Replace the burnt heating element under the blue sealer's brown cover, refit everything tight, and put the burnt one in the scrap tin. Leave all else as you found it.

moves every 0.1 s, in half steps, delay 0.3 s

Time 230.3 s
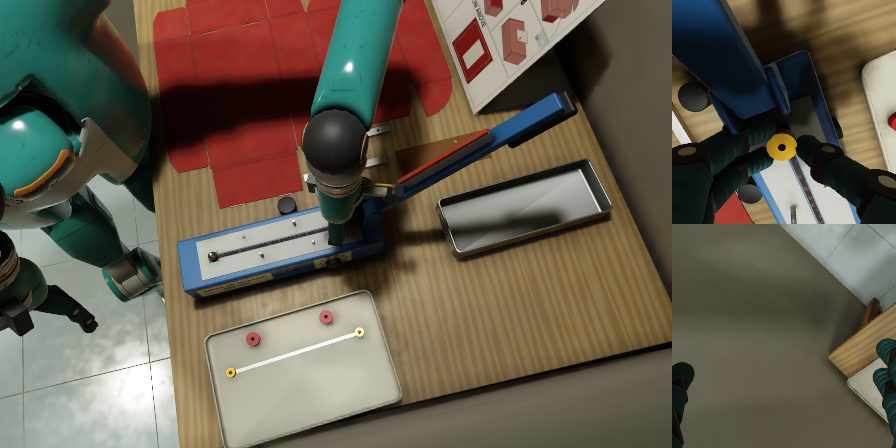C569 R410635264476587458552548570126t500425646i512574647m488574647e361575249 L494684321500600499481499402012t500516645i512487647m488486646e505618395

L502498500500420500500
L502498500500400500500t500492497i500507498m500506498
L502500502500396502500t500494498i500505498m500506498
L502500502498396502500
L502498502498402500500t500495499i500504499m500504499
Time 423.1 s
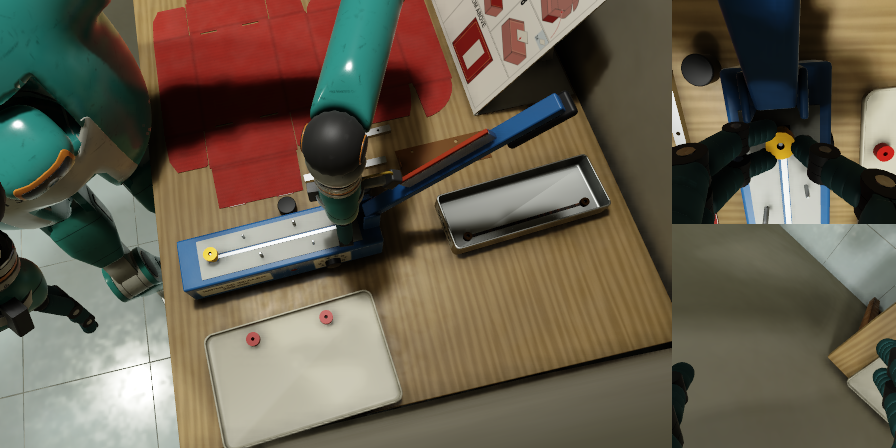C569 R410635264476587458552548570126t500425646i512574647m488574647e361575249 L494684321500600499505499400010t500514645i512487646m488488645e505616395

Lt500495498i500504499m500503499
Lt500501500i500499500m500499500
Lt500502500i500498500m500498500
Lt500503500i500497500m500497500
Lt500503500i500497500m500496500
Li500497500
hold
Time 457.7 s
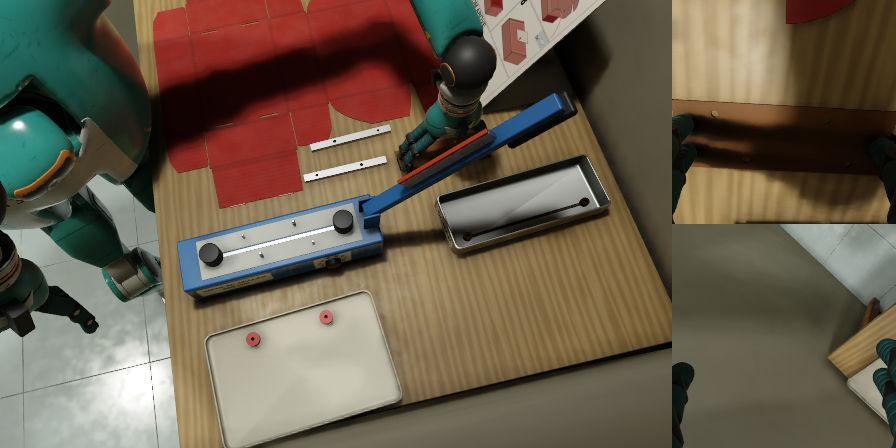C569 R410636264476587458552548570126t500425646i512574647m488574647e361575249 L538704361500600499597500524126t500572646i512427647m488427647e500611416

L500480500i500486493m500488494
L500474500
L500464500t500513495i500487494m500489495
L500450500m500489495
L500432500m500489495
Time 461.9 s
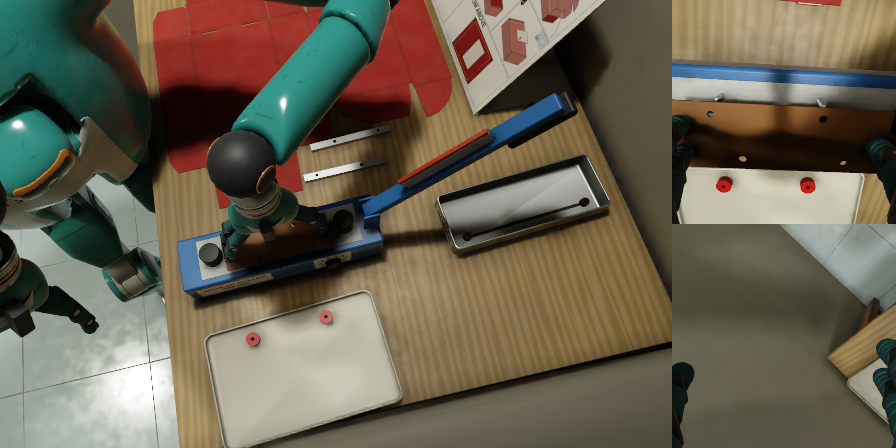C569 R410636264476587458552548570126t500425646i512574647m488574647e361575249 L469680314500600499597500524126t500570646i512425646m488425647e505624380

L500506500t500516493
L500510500m500488493
L500510500i500485492
L500498500m500488493
Lt500516493
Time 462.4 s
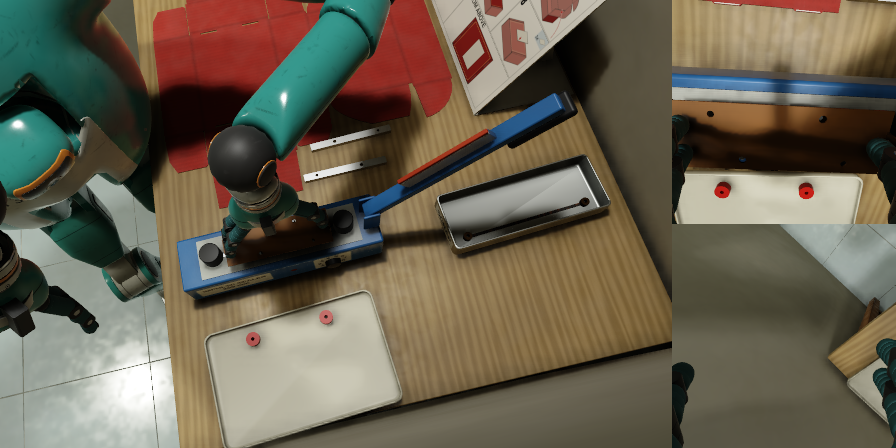C569 R410636264476587458552548570126t500425646i512574647m488574647e361575249 L469681315500600499597500524126t500570646i512425646m488425646e505624381

Li500485492
Lm500487494
Lt500516494
Li500485492
Li500485492
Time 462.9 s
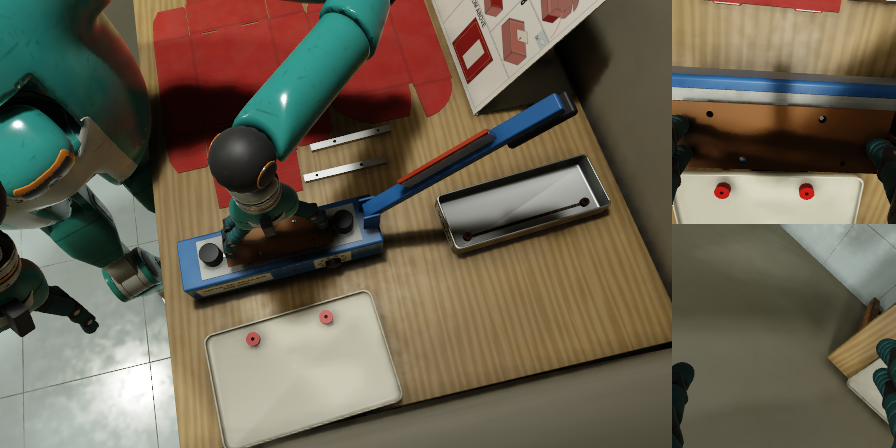C569 R410636264476587458552548570126t500425646i512574647m488574647e361575249 L469681315500600500597500524126t500569646i512425646m488425645e505624381

L500498500
L500496500t500518492
L500494494t500518491
L499494480t500519491m500489495
L501496476502500500500t500520491i500486493
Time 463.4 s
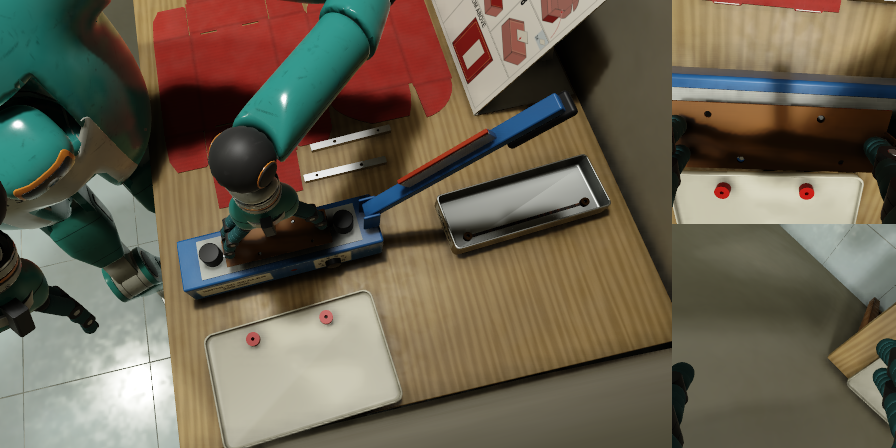C569 R410636264476587458552548570126t500425646i512574647m488574647e361575249 L469681315500600500597500524126t500568648i512424645m488424645e505624381

L501498486t500520491
Lt500520490
Lt500520490
hold
Lt500520490
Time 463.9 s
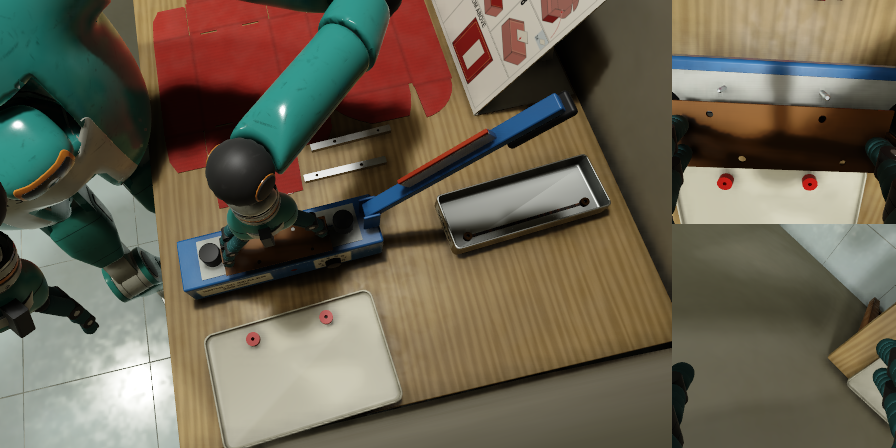C569 R410636264476587458552548570126t500425646i512574647m488574647e361575249 L469680311500600501597500524126t500570647i512425646m488425646e505625377

hold
L500500502498500500500t500520490m500487493
L500500508496500498500i500484491
L499502512496500498500t500520491
L499502512496500498500m500486493
L499502512496500496500t500519492i500483491
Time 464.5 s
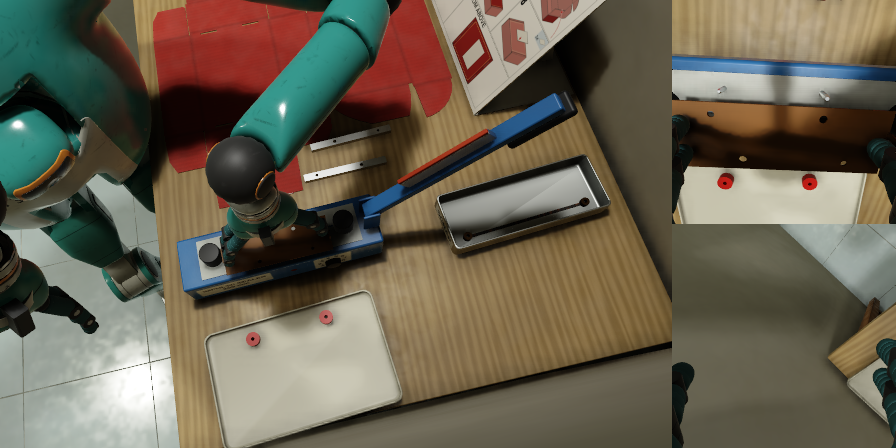C569 R410636264476587458552548570126t500425646i512574647m488574647e361575249 L469680312500600499597500524126t500570646i512425646m488425646e505625377

L499502512496500496500t500518492
Li500482491m500485493
L500504502
L502508500m500485492
L500510500
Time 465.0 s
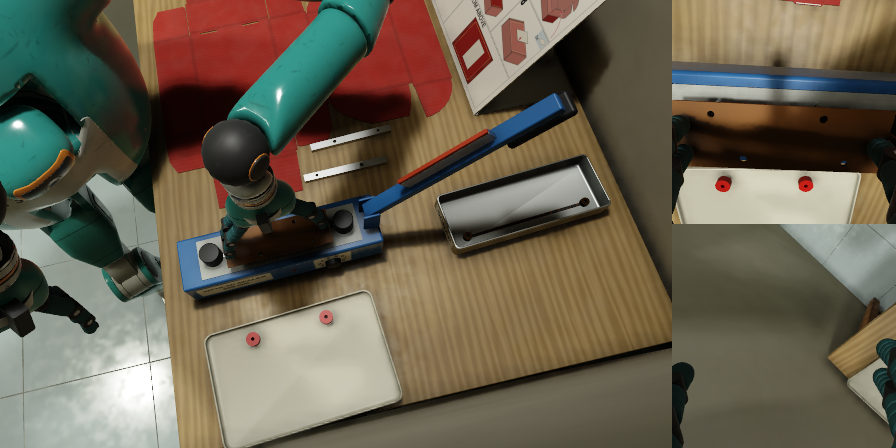C569 R410636264476587458552548570126t500425646i512574647m488574647e361575249 L469680315503600496597498524126t500570646i512425646m488425646e505624382

L500500500
hold
hold
hold
hold
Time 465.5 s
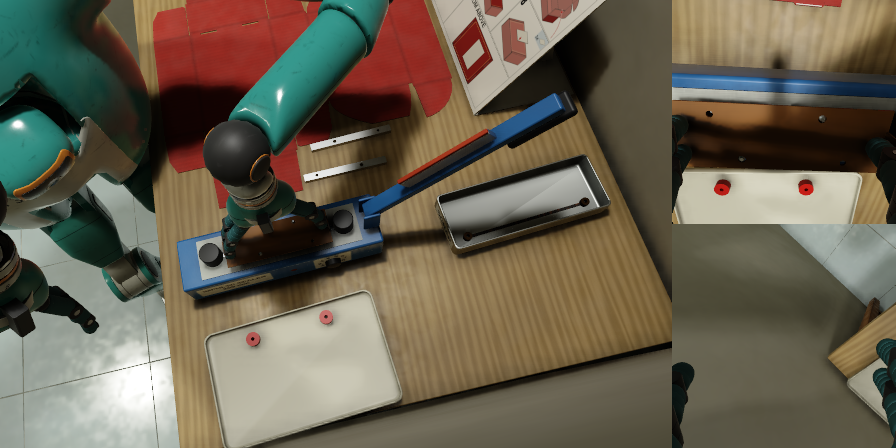C569 R410636264476587458552548570126t500425646i512574647m488574647e361575249 L469681315503600496597498524126t500569647i512424646m488424646e505625382

Li500483490
hold
L500496498
L500494496i500482491
L501494486504500504500m500485492
L501496476510500505500
L501498480
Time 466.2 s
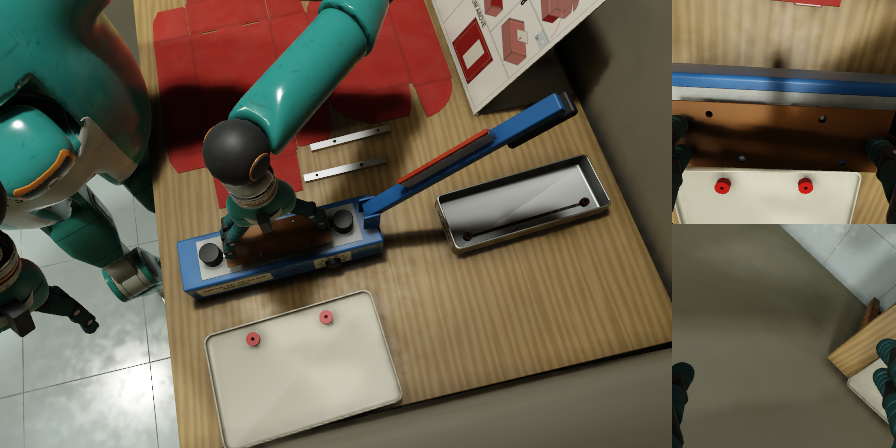C569 R410636264476587458552548570126t500425646i512574647m488574647e361575249 L469681315503600496597498524126t500569647i512425645m488424646e505624382

L500498492502500502500
Lt500520491
L500500502
hold
hold
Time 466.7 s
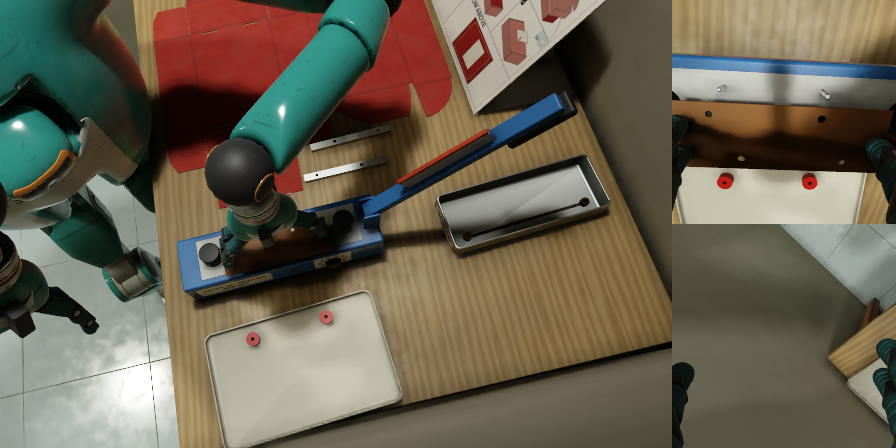C569 R410636264476587458552548570126t500425646i512574647m488574647e361575249 L469680311500600500597500524126t500569647i512424646m488424645e505625377

hold
L500500504t500521491
L500502510498500498500
L501502512496500496500t500521490
L501502512496500496500m500486493
L501502512496500496500t500522489i500483490
